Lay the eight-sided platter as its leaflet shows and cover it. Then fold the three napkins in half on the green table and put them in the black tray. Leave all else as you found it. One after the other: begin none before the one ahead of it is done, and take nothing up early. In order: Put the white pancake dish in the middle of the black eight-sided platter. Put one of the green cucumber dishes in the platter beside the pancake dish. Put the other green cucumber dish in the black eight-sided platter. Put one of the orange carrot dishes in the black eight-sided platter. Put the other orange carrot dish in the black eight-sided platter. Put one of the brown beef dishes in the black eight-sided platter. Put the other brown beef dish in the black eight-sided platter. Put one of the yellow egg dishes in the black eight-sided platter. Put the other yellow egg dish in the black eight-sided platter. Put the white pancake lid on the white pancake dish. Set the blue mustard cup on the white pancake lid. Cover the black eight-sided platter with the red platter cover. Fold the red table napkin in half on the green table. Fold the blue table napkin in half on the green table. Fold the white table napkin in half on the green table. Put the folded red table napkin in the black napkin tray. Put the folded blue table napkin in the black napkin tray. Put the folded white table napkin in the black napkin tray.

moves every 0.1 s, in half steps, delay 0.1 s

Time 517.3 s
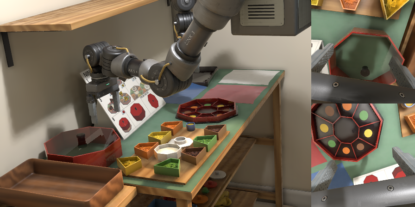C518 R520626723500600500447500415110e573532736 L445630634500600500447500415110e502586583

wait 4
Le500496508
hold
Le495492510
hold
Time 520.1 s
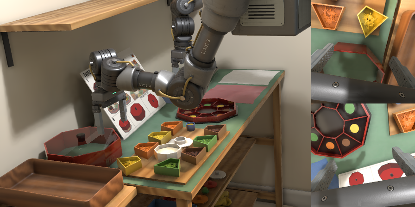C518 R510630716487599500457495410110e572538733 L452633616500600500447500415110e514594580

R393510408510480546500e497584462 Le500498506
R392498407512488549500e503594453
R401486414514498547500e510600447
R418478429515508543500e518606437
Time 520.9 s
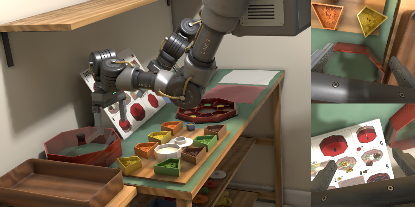C518 R475627686439578516464491407110e574576711 L452633615500600500447500415110e514594580

R559506505495544491500e557586409
R590526512488544478500e560574409
R614544511481544468500e561564407
R629552503475540461500
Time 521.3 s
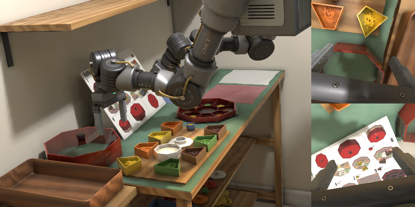C518 R485628686450581530438491422110e586594691 L452633615500600500447500415110e514594580

R635556489470534459500
R635554478467528462500e556532428
R624548472467522465500e552524441
R609538467468518472500e543516449
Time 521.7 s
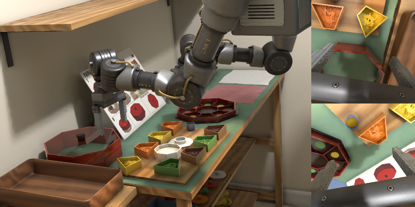C518 R512638684481596520420497440110e598604674 L452633615500600500447500415110e514594580

R586528469474514478500e534512457
R562520475479510484500e524506470
R537512484488506490500e513504482
R516504494
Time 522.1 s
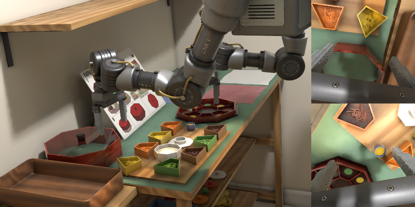C518 R529644679497600504414499449110e605606664 L452633616500600500447500415110e514594580

hold
hold
hold
B500500506
